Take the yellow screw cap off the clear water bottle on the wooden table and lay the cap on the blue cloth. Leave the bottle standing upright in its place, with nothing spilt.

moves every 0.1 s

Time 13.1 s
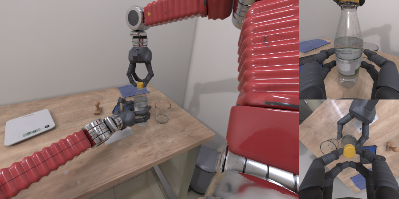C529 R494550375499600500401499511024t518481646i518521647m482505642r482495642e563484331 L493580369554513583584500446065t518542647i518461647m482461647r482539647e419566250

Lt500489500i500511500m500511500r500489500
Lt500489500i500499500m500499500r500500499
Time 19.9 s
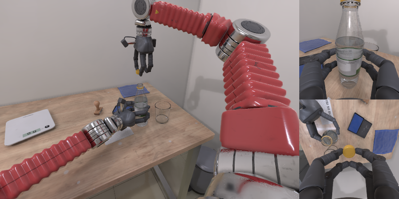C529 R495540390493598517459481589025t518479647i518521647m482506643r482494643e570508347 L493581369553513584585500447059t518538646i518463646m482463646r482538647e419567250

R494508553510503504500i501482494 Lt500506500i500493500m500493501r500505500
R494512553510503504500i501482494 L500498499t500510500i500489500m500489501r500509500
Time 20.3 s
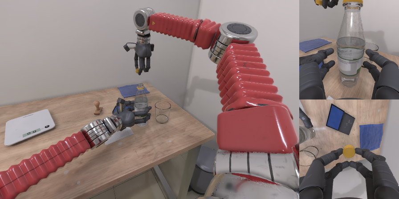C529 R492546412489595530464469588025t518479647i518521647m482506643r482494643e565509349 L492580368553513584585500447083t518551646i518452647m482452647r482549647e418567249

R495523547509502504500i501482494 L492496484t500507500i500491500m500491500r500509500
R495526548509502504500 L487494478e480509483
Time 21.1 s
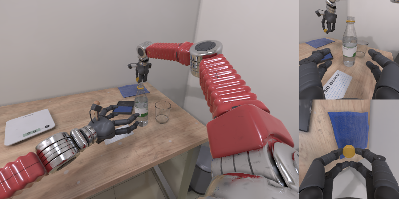C529 R487573449482585550473447580025t518479647i518521647m482506643r482494643e551521356 L478574346553513584585500447094t518555646i518445647m482445647r482556647e400571232

R496543534508500503500 L490489483
R496544531507500503500 L493490488
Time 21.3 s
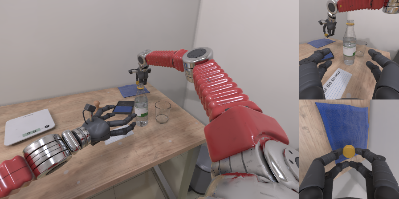C529 R486582457481581555474442577025t518479647i518521647m482506643r482494643e547527358 L476572343553513584585500447094t518555646i518445647m482445647r482556647e397569228

R498537525e474522505 L497494494
R498529518502500501500 L500497497
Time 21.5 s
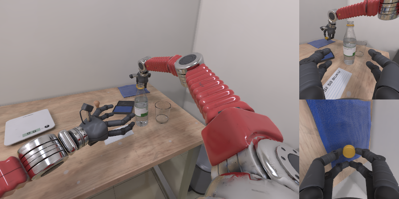C529 R485589462480580556474440576025t518479647i518521647m482506643r482494643e542531359 L476571342553513584585500447094t518555646i518445647m482445647r482556647e396568227

R498519511
R500512507e485507500
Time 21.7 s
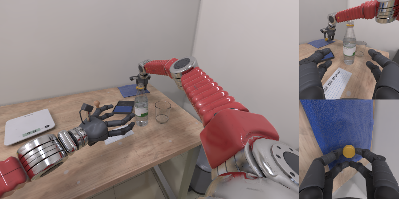C529 R485593464480580557475440576025t518479647i518521647m482506643r482494643e538535359 L476571342553513584585500447094t518555646i518445647m482445647r482556647e396568227

Re489502499
R500499501
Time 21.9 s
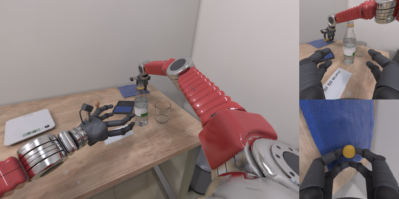C529 R485594465480580557474439575025t518479647i518521647m482506643r482494643e535535359 L476571342553513584585500447094t518555646i518445647m482445647r482556647e396568227

hold
hold
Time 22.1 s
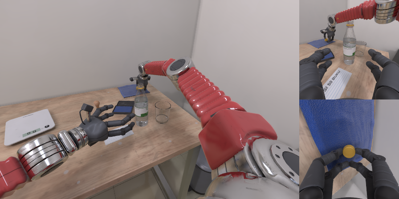C529 R485594464480580557475440575025t518479647i518521647m482506643r482494643e535535359 L476571342553513584585500447094t518555646i518445647m482445647r482556647e396568227

hold
R500500499
R501503499
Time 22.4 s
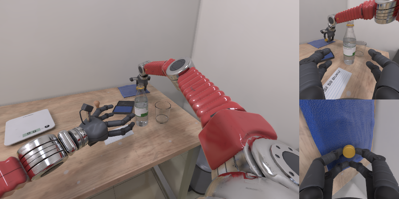C529 R485595464480580557475440575025t518479647i518521647m482506643r482494643e535535359 L476571342553513584585500447094t518555646i518445647m482445647r482556647e396568227

R501505499
R501505499e497499500
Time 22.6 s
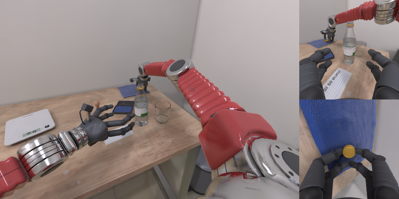C529 R485596464480580557475440576025t518479647i518521647m482506643r482494643e535536359 L476571342553513584585500447094t518555646i518445647m482445647r482556647e396568227

R500504499e496498499
R501498499e500502501
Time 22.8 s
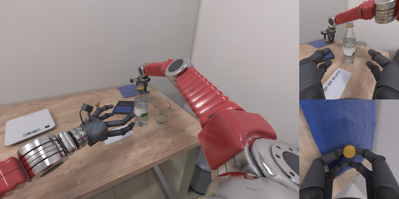C529 R485596464480579557475439575025t518481646i518522647m482506643r482494643e534535359 L476571342553513584585500447094t518555646i518445647m482445647r482556647e396568227

R501498500e503503500
Re500500500
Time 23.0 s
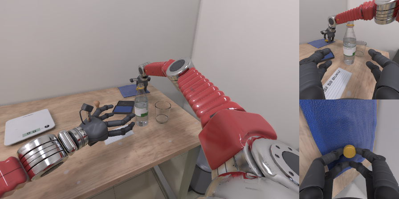C529 R485596464480580557475440576025t518480647i518522647m482506643r482494643e535536359 L476571342553513584585500447094t518555646i518445647m482445647r482556647e396568227

hold
hold
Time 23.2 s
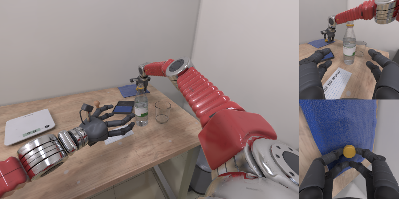C529 R485596464480580557475439575025t518480647i518522647m482506643r482494643e535535359 L476571342553513584585500447094t518555646i518445647m482445647r482556647e396568227

hold
R501497499t500512496
